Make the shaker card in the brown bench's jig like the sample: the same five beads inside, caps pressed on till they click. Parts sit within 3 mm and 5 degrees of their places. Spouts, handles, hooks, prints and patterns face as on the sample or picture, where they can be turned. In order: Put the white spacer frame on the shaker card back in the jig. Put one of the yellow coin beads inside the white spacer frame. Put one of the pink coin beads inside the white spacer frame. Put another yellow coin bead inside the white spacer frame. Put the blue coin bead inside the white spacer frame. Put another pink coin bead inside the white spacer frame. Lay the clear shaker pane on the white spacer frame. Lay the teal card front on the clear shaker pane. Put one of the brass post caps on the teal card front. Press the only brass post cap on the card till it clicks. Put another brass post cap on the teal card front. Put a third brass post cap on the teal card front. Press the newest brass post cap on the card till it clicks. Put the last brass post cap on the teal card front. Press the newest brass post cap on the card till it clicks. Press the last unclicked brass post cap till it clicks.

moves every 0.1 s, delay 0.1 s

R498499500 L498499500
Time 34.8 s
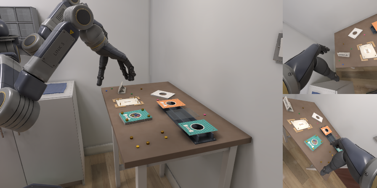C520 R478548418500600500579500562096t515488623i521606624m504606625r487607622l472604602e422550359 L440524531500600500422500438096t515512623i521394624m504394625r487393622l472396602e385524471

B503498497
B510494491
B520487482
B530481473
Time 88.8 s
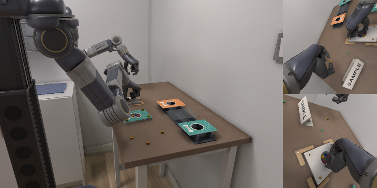C520 R486603502500600500564500577009t518530606i518564608m506543574r490541565l478539559e477574406 L486579552501600500413501549009t517470607i518436608m506456574r490460566l478461559e394556554

hold
Lt500505505i499492504m500499505r500500501
Lt500524514i498474509m499490521r500498513l501501506
Lt499548511i497450504m497456539r497474542l500494528
Lt497557497i501450498m498423531r497432545l495460545
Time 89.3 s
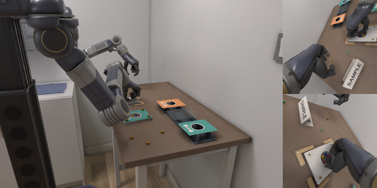C520 R486603502500600500564500577009t518530606i518564607m506543574r490541566l478539559e477574406 L486579552501600500413501549049t517492620i516409617m505447596r489458583l478463568e394556554

Lt498543488i502466493m501423512r497414524l489421525
Lt497522487i503482492m499450494r500439501l491420495
Lt500507493i503491495m500482493r502474492
Lt500503496i503495497m499495497r501488493
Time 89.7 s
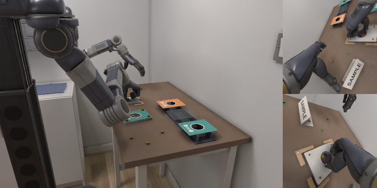C520 R486603502500600500564500577009t518530606i518564607m506543574r490541566l478539559e477574406 L486579552501600500413501549096t514535608i519372608m504371609r487378609l469379588e394556554

R499498499 Lt501497503i502503504m500504504r500499502l503505505
R499492499 Lt500488509i501512510m500512510r500508508
R500484498500499500500 L500499497t500488509i500513510l502508508
R503474494500497500500 L503499492500502501500t500489507i500515510m500512509r500512509l501509508
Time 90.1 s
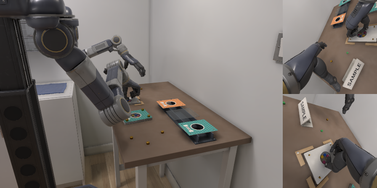C520 R486600502500600500564500577009t518530606i518564607m506543574r490541566l478539559e478573407 L486579551501600500413501549096t515527614i521380616m504379617r488381614l472384593e394556554

R508469487500495500500t499495500i499504500 L508500484500505501500i500513508m500512508r500512507l500510508
R518475475500493500500t499494501i499505500 L515501472500506500500t500496502i500506504m500511506r500506503l500509507
R526486464500491500500t499495500e503502469 L521501461500507500500t500497502i500506503m500506503r500505503l500504503e522499505
R530492458500490500500e498504463 L525501454500508500500t500496502m500503501r500502501l500502501e528497506
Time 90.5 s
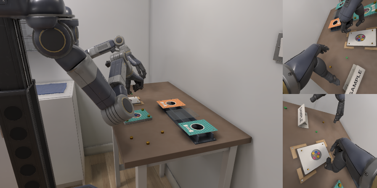C520 R494589493500600500556500583016t517525607i517569608m506543574r490541566l478539559e481573399 L492580540500600500417500556096t515520618i521391622m504392624r488390620l472394601e401555556

R532495456500489500500e494504463 L527501452500509500500t500493504l500501501e534498504
R532496456500489500500e493502466 L527502451499509500500t500501499i500502501m500502501e538498502
R532496456500489500500 L527502451499510500500t500503499i500500501m500500501e541496501
R533496455500488500500 L527501451499510500500t500498501i500499500m500499500
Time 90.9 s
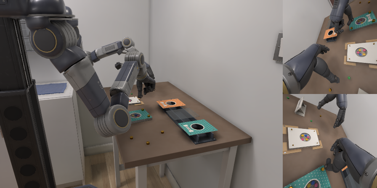C520 R508588473500600501541499591017t517524606i517569608m506543574r490541566l478539559e477574384 L505581519499600499426500568096t515518620i521393624m504393625r488392621l472395602e417554557

R534496455499487500500 L527501451499510500500t500494503i500502501m500501500
R533496455499487500500 L528502451499511500500t500497502i501500500m500500499
R533495455500487500500 L528502451500511500500t500499500i500501500m500501500e547490489
R532496456500487500500 L527501451500511500500t500499501i500499500m500499500e547488485
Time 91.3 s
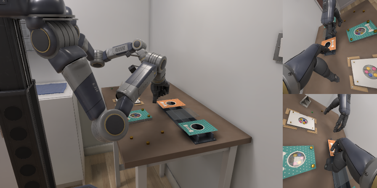C520 R523586454500600501523500597017t517524606i517569608m506543574r490541566l478539559e478571374 L517582497497600499438499579096t515515622i521394624m504393625r488392621l472395602e438551553

R532496456499486499500 L527501452499511500500e546490480
R532496456499486499500 L527502452499511500500e544491475
R532495456500487500500 L527502452499510500500e543490471
R533495456500488500500 L526501451499510500500e541488467
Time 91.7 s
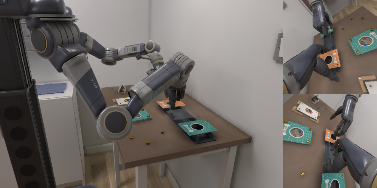C520 R537584434500600500502500600017t517524606i517569608m506543574r490541566l478539559e483564366 L529583476496600498452499588096t515513623i521393624m504392625r488392621l472395602e458546542

R532496456500488500500 L527501451499509499500e539488462
R532496456500489500500 L527501452500509499500e536487457
R532496457499490499500 L525502454499508500500e532486454
R530496460499490499500 L521504461499507500500
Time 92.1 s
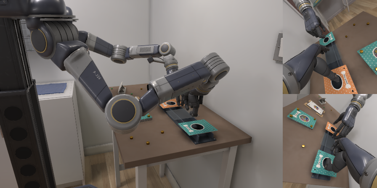C520 R552583414500600501485499599017t517524606i517569608m506543574r490541566l478539559e491553362 L541584455495600498465500594096t515513623i521393624m504392625r488392621l472395602e474540524

R526496465500491499500 L516506471499506499500
R519496474499492499500 L508511484500505499500
R511497484499494500500 L502513495500503499500
R504498493499497500500 L499509500
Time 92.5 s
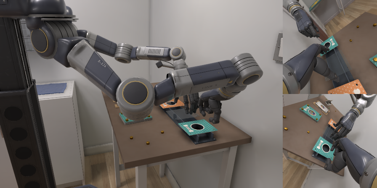C520 R561582402499600501473499596017t517524606i517569608m506543574r490541566l478539559e498543363 L546588446495600499472500596096t515513623i521393624m504392625r488392621l472395602e478539512

hold
hold
hold
hold
R499500502 L498499502
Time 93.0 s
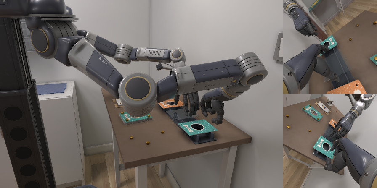C520 R561582401500600500473500596017t517524606i517569608m506543574r490541566l478539559e499543363 L546589446495600498472500596096t515513623i521393624m504392625r488392621l472395602e478539512

hold
R498499502 L498499502
hold
hold
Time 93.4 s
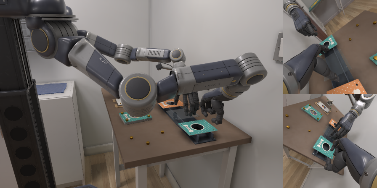C520 R561582402500600500473500596017t517524606i517569608m506543574r490541566l478539559e499543364 L546589446495600498472500596096t515513623i521393624m504392625r488392621l472395602e478539512

hold
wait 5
L497506501
L497513502499500500500
L497515502
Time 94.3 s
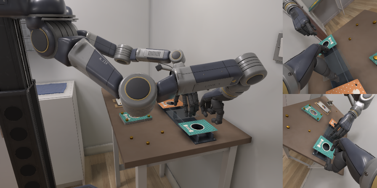C520 R561582402500600500473500596017t517524606i517569608m506543574r490541566l478539559e499543364 L546592446495600498472501596096t515513623i521393624m504392625r488392621l472395602e477541512

L497513501
L498508500
hold
hold
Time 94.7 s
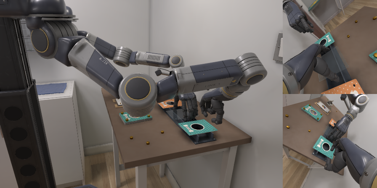C520 R561582402500600500473500596017t517524606i517569608m506543574r490541566l478539559e499543364 L546596446495600498472501596096t515513623i521393624m504392625r488392621l472395602e477542511

Lt500496501i500504501m500505500r500504501l500503502
Lr500505501l500504502
Li500503501
Lt500495501i500504501m500505501r500504500
Lt500495501m500501501r500504500l500502501
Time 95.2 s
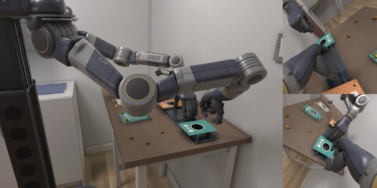C520 R561582402500600500473500596017t517524606i517569608m506543574r490541566l478539559e499543364 L546596446495600498472501596096t515509624i521397625m504397625r488397622l472399604e477542511

Lt500497500m500503500r500502500l500497499
L498499501t500497501m500500499r500505500l500503502
Ll501504502
L498498501t500496501m500501500r500505500l501507503
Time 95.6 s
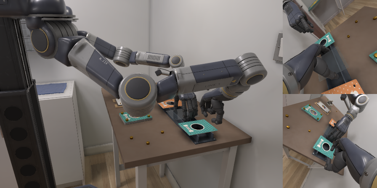C520 R561582402500600500473500596017t517524606i517569608m506543574r490541566l478539559e499543364 L546596446495600497472501596091t515506624i521400626m504400625r488401622l472399604e477542512

L499492501t500497500i500501500r499500500
L498486501m500501501
L496481503r500499500
L492480506i500501500e500493512
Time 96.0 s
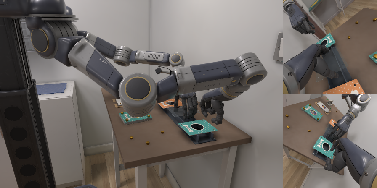C520 R561582402500600500473500596017t517524606i517569608m506543574r490541566l478539559e499543364 L545592447495600497472501596088t515503625i521401626m504401625r487402622l473405606e477541513

L483484513
L474491521
L465497528
L460500532
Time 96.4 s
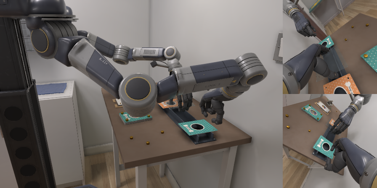C520 R561582402500600500473500596017t517524606i517569608m506543574r490541566l478539559e499543364 L537586453496600498472501596087t515504624i521401626m504401626r488402622l473405606e470544527

L458502534e468515536
L458502533e465513533
L458502533e463514528
L458502534e460514524
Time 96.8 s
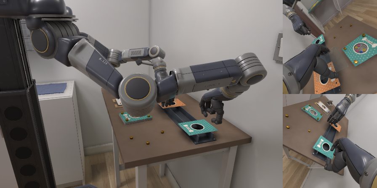C520 R561582402500600500473500596017t517524606i517569608m506543574r490541566l478539559e499543364 L519587468496600497472501596087t515504624i521401626m504401626r488402622l473405606e454551542

L458503534e458513521
L458503534
L458503534
L458502534
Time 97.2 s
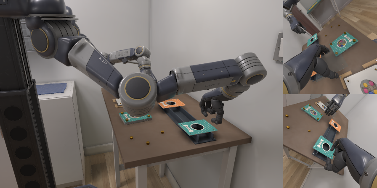C520 R561582402500600500473500596017t517524606i517569608m506543574r490541566l478539559e499543364 L502588483496600497472502596087t515504624i521401626m504401626r488402622l473405606e433558550

L459502533e454506509
L461503531
L468507525
L477512518
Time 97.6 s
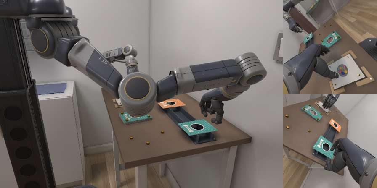C520 R561582402500600500473500596017t517524606i517569608m506543574r490541566l478539559e499543364 L485589497496600497472502596087t515504624i521401626m504401626r488402622l473405606e413561552

L488515510
L495515504
L499509501
L499503501
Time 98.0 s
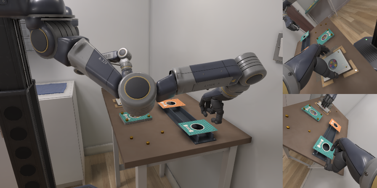C520 R561582402500600500473500596017t517524606i517569608m506543574r490541566l478539559e499543364 L480595500495600497472501596087t515504624i521401626m504401626r488402622l473405606e408563550

L499500500
hold
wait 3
L500500500
hold
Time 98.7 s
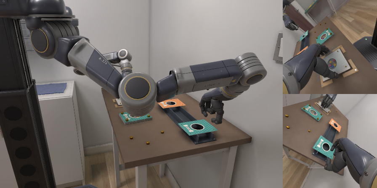C520 R561582402500600500473500596017t517524606i517569608m506543574r490541566l478539559e499543364 L480596500495600497472501596087t515504624i521401626m504401626r488402622l473405606e408563550

hold
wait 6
L499503499
L498506499500500499500
L498507500
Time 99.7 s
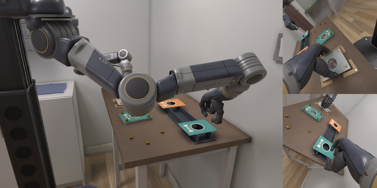C520 R561582402500600500473500596017t517524606i517569608m506543574r490541566l478539559e499543364 L481597500495600497472501596087t515504624i521401626m504401626r488402622l473405606e407564549

L499507500l500501501
L499505499t499500500l500500501
Lt500501500i500499500m500499500r500499500l500499500
L499501500t500502500i500497500m500497500r500497500l500498499
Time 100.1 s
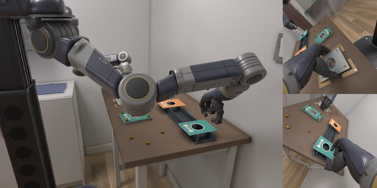C520 R561582402500600500473500596017t517524606i517569608m506543574r490541566l478539559e499543364 L480599500496600498472501596088t515504624i521401626m504401626r488402622l473405607e407564548

Lt501500500i500499500m500499500r500499500l500498499
Lt500501500i500499500m500498500r500499500l500498499
L499500500t500506499i500495499m500494499r500494500l500493497
Lt500509498i500493498r500492500l500490495
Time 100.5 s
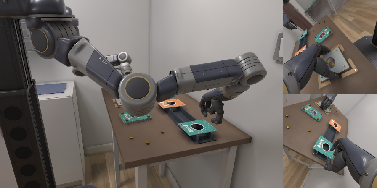C520 R561582402500600500473500596017t517524606i517569608m506543574r490541566l478539559e499543364 L480600500496600498472501596093t515507624i521399625m504398626r487400622l473405607e407565548

Lt500506498i500495498l500493496
Ll499494497
Ll499497498
hold
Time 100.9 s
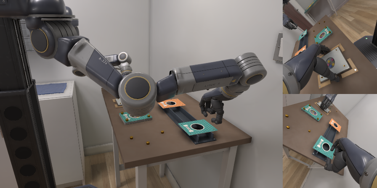C520 R561582402500600500473500596017t517524606i517569608m506543574r490541566l478539559e499543364 L480600500496600497472501596096t515514622i521393623m504393625r487392622l473396602e407565548

hold
R497501506 L499492500i500500501
R495502513500499500500 L499484501501499499500t500499501
R492504522 L499476504501495499500
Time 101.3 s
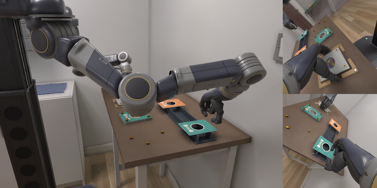C520 R561582404500600500473500596017t517524606i517569608m506543574r490541566l478539559e499544364 L481597500496600498472501596096t515514622i521393623m504393625r487392622l472394601e407564549

R489507530 L500472510500491500500e499490509
R487508537 L501475522500488500500
R487510539e498510510 L502482533501486499500
R489513533 L503488541501484499500
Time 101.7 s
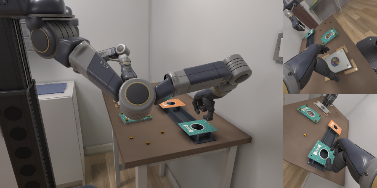C520 R557585418500600500472500596017t517524606i517569608m506543574r490541566l478539559e498549369 L481587507497600498458501591096t515513623i521393624m504393625r487392622l472394601e404560552

R492515523 L503491544501483500500
R495515511 L503492545501483500500
R498513503501500499500 L504492545501483499500e489493503
R499507500 L504492545501483499500e491492504
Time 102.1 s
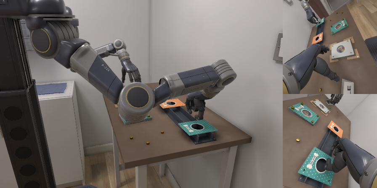C520 R554592426500600500472500596017t517524606i517569608m506543574r490541566l478539559e496552371 L483583527498600499436500577096t515513623i521393624m504393625r487392622l472394601e398558553

R499502499 L503492545501483499500e493492505
L503493540501484499500
L503494534502485499500
L502496524502487500500
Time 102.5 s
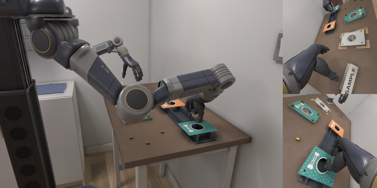C520 R554593426500600500472500596017t517524606i517569608m506543574r490541566l478539559e496553371 L485580546500600499419500559096t515513623i521393624m504393625r487392622l472394601e395555554

L501497515501490500500
L500498507
L499499502500498500500
hold
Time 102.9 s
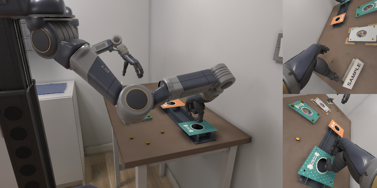C520 R554593426500600500472500596017t517524606i517569608m506543574r490541566l478539559e496553371 L486579552500600500412500548096t515513623i521393624m504393625r487392622l472394601e394555554

hold
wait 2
R499499499 L499499498
hold
R500499499 L499500498
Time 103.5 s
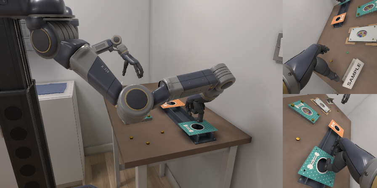C520 R554593426500600500472500596017t517524606i517569608m506543574r490541566l478539559e496553371 L486579552500600500412500548096t515513623i521393624m504393625r487392622l472394601e394555554

R500499499
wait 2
Lm500501500l500501501
Li498500500m500515500r500506501l500502501
Li496501500m500547486r500536497l502521507
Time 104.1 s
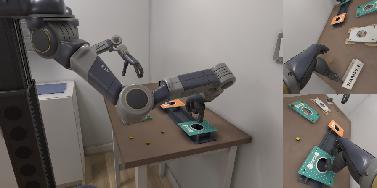C520 R554593426500600500472500596017t517524606i517569608m506543574r490541566l478539559e496552371 L486579551500600500412500548096t515513623i521393624m504396625r487393622l472395602e394556554

Li495501500m501559462r502564472l505552499
Lm502544453r502557451l507563472
Lm502519463r502531450l505543455
Lr501507473l502516463
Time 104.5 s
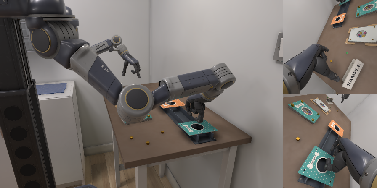C520 R554593426500600500472500596017t517524606i517569608m506543574r490541566l478539559e496552371 L486579551500600500412500548073t515513623i516394624m506455580r489460578l479461580e394556554

Ll500501483
Lr501500498
R499502499 Lr501500498l501500498
R498508499 Lr500500498l501500498
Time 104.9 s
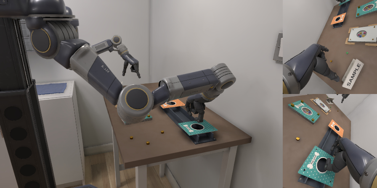C520 R554594426500600500472500596017t517524606i517569608m506543574r490541566l478539559e496553371 L486579551500600500412500548072t515513623i516394624m506457574r490460569l478462563e394556554

R498512499 Lr500500497l500499497
R499512499 Lr500500498
R499509500 Ll500500498
hold
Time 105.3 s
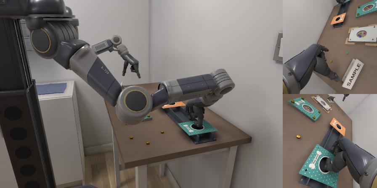C520 R554599426500600500472500596017t517524606i517569608m506543574r490541566l478539559e495554372 L486579551500600500412500548072t515513623i516394624m506457574r490460566l478461560e394555554

hold
Rt501504500i501496500
Rt501505500i501495500
hold
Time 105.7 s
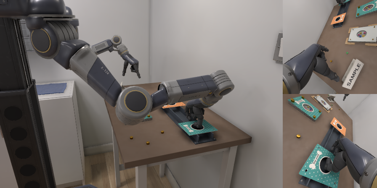C520 R554599426500600500472500596013t517527606i518567608m506543574r490541566l478539559e495554372 L486579551500600500412500548072t515513623i516394624m506457574r490460566l479461560e394555554

Ri500495500
Ri500495500
Rt500501500i500495500
Rt499499499i500499499
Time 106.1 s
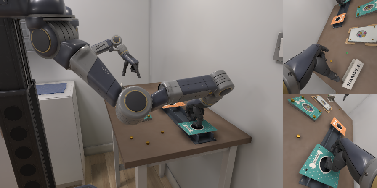C520 R554599426500600500472500596009t518529607i518563608m506543574r490541566l478539559e495554372 L486579551500600500412500548072t515513623i516394624m506457574r490460566l479461560e394555554

Rt500501499i501498498m500500498r500500498l500500498
Rm501500497r500500497
Rt500503499i500497499l501500497
R499498499m500500497r500500497
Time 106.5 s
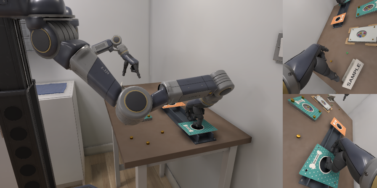C520 R554599426500600500472500596009t518529606i518563608m507543571r490541563l478539557e495554372 L486579551500600500412500548072t515513623i516394624m506457574r490460566l479461560e394555554

R499492499i500496499m500500497l501501498
R498486500r499501498l500501498
R495481504m500501498r499501498
R489481510500500501500
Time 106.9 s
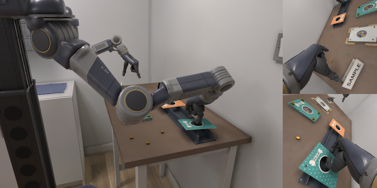C520 R553593427501600500472500596008t518530606i518563608m506544568r490541561l479540555e496553371 L486579551500600500412500548072t515513623i516394624m506457574r490460566l479461560e394556554

R480487521
R471494531e493510503
R466498536e492512505
R464500538e492513508
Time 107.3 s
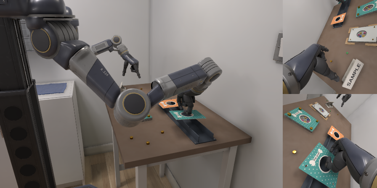C520 R543590439500600500472500596008t518530606i518563608m506544568r490541560l479540555e493557372 L486579551500600500412500548072t515513623i516394624m506457574r490460566l479461560e394555554

R463500539
R464500539
R464499539
R464499539
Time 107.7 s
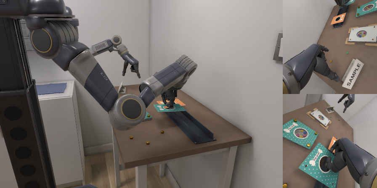C520 R527590457500600500472500596008t518530606i518563608m506544568r490541560l479540555e490563378 L486579551500600500412500548072t515513623i516394624m506457574r490460566l479461560e394555554

R464500539
R464500538e501503517
R463500538e502501518
R464499538
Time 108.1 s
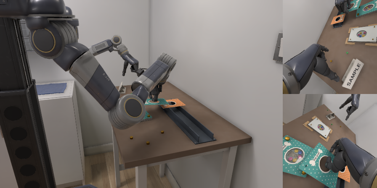C520 R511590475500600500472500596008t518530606i518563608m506544568r490541560l479540555e490564386 L486579551500600500412500548072t515513623i516394624m506457574r490460566l479461560e394555554

R464499539
R464499539
R464499538
R464500538
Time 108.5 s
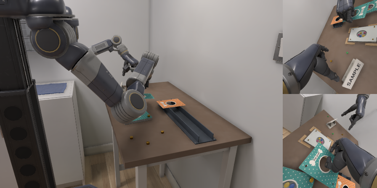C520 R496590493500600500472500596008t518530606i518563608m506544568r490541560l479540555e491564397 L486579552500600500412500548072t515513623i516394624m506457574r490460566l479461560e394555554

R465500537e503493530
R467501534
R475508526
R483516517
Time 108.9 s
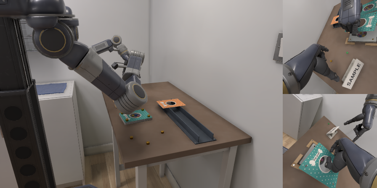C520 R482592508500600499472501596008t518530606i518563608m506544568r490541560l479540555e491562410 L486579552500600500412500548072t515513623i516394624m506457574r490460566l479461560e394555554

R491519508
R497516501
R500509498
hold
